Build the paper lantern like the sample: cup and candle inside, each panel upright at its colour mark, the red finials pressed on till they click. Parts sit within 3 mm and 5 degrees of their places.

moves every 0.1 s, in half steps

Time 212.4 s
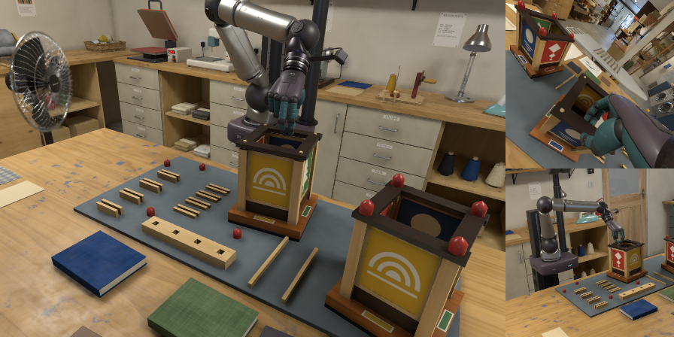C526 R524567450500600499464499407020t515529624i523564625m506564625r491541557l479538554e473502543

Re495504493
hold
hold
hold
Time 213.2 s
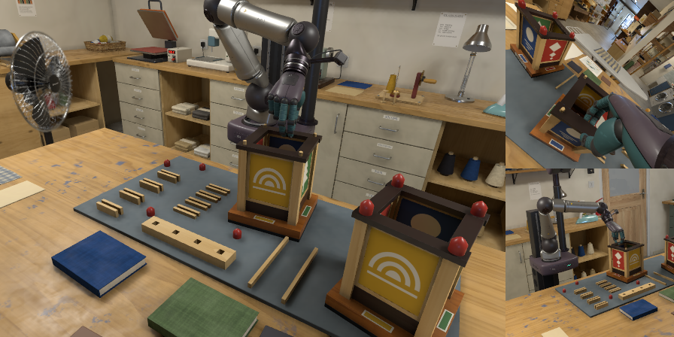C526 R524567450500600499464499407022t515528624i523565625m506565625r491541557l479538554e472502543

R499494503t500496500i500504500m500504500
Rt500493500i500508500m500508500r500500502l500500501
R499494503t500493500m500507500r500500504l500500503
R499492503t500496500i501504500
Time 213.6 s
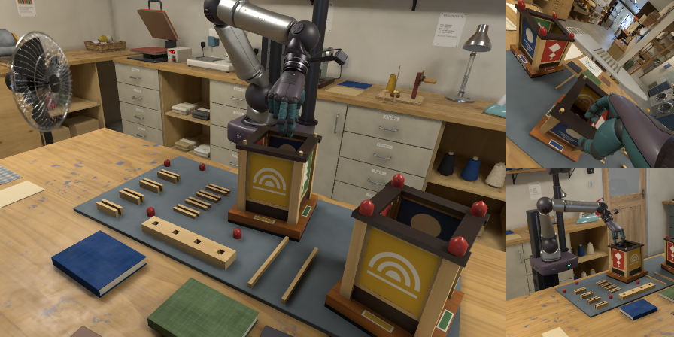C526 R524567450500600498464499407038t515520624i523573625m506573625r491540560l479538556e472502543

R500490504r499501504
Rm501501500r499500504l500500502
R500494504r499500503
Rr500500502
Rr500500502l500501501
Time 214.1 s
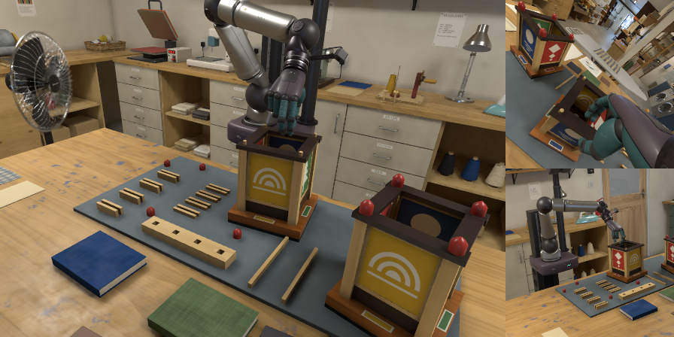C526 R524566450500600498464499407039t515520624i524573625m507574625r490541564l479538559e473502543

hold
hold
R497488503t500502500m500499500
R492476501t501511499i499496500m500495499r500500498l500500499
R475460497500502500500t500502500i500500501m500499500r500499500l501500500
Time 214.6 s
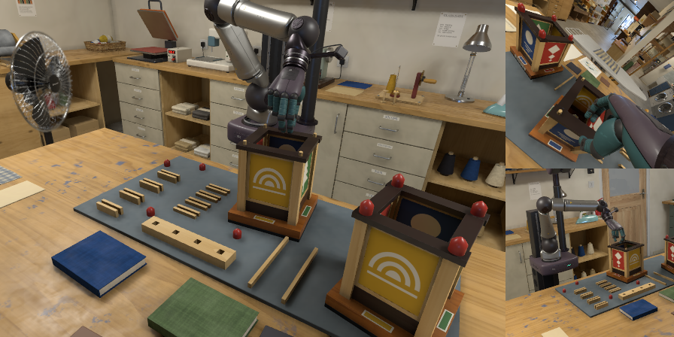C526 R524564450500600498464499407031t516525624i523572625m507571625r490541565l478539559e473502544

R453452491t501511498i500494500m499494499r500500498l501500499
R419458481500504500500t499498501i500498500m500499501r500500501l500500501e470510517
R390472474500506500500t500507499i500495499m500496499r500500499l500500499e457518516
R367492466500508500500t499495501i500501500m500501500r500500501l500500501e449526512
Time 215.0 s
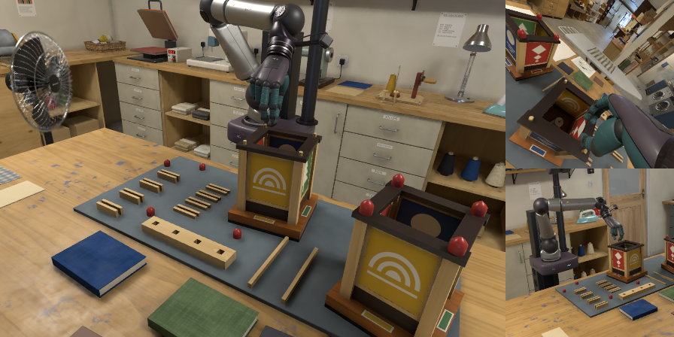C526 R510558446500600499461499408024t516529623i523568625m506568624r490540565l479539559e469503546

R357508463500508500500m500501500e445530509
R358534465500508500500e446534505
R363558467500506500500e446538500
R371578471500506500500e446542496
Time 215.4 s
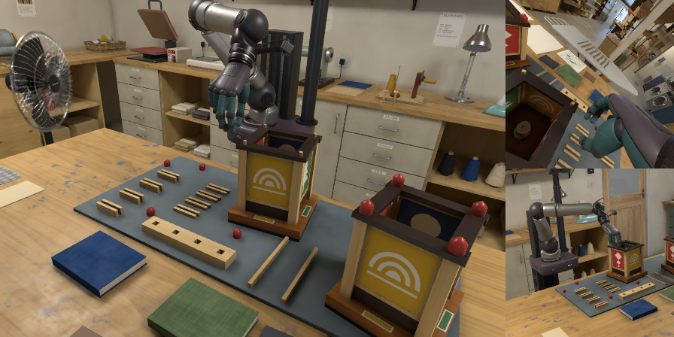C526 R487564440500600499458499409030t515524624i524570625m506570625r490540566l479539560e460508547

R378592472500506500500e449546491
R383598472500506500500e449550486
R385600472500506500500e450552484
R385600472500506500500e451556481
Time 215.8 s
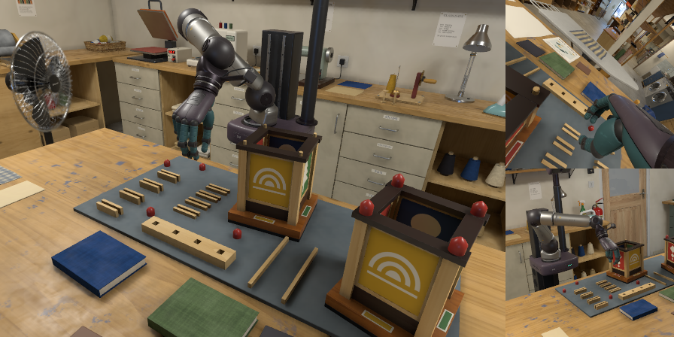C526 R468580435501600500455500411031t515524624i524570625m506570625r490540566l479539560e451516546

R385602473500506500500e452560478
R387602473500506500500e456564477
R390600474499506503500e458566476
R407594478499506503500
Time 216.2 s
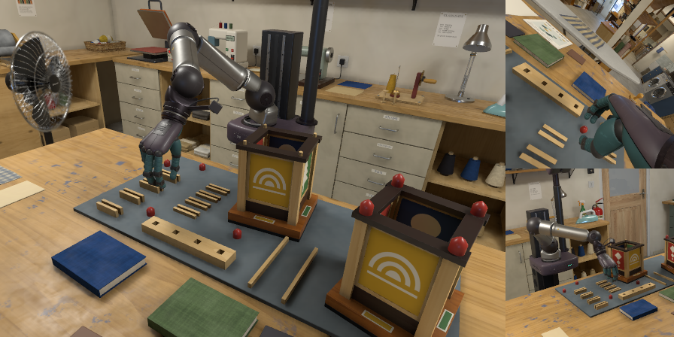C526 R449597430501600500452500412031t515524624i524570625m506570625r490540566l479539560e443527542

R427586485
R453568491
R474548495
R488526498
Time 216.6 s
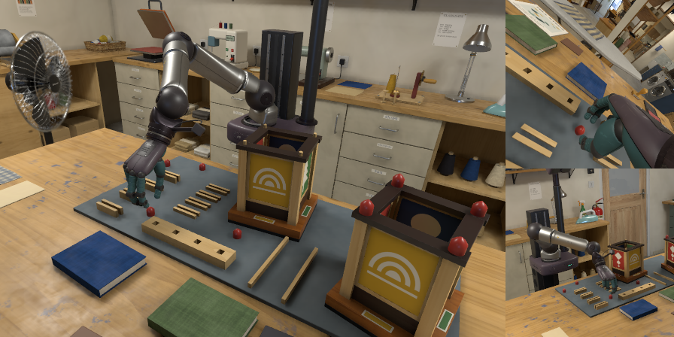C526 R441608428500600500450500413031t515524624i524570625m506570625r490540566l479539560e440533539

hold
hold
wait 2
R501504502
R501512502500502500500
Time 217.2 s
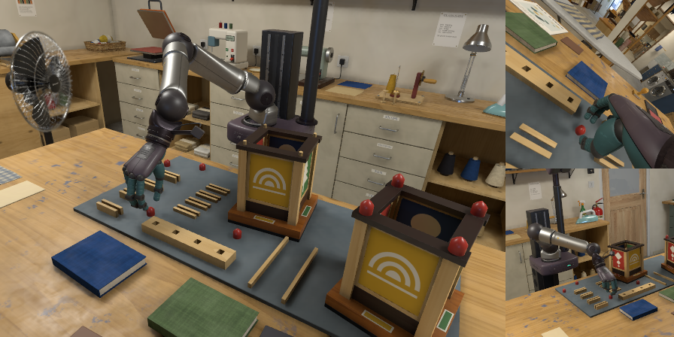C526 R441609428500600500450500413031t515524624i524570625m506570625r490540566l479539560e440534539

R503522501
R503528501e494518492
R503528501
R500524500
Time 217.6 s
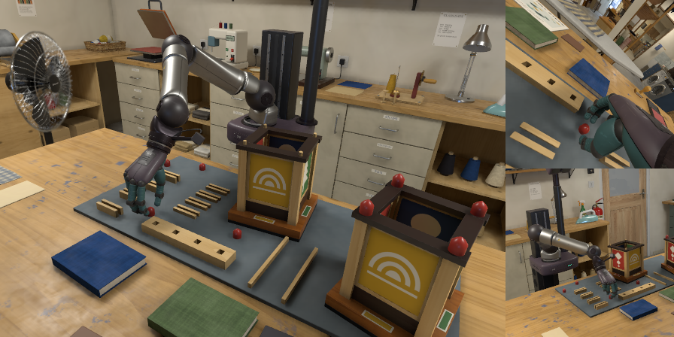C526 R441613428500600500450500414031t515524624i524570625m506570625r490540566l479539560e439536538

R500514500
hold
hold
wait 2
Rt500505500i500496500m500496500
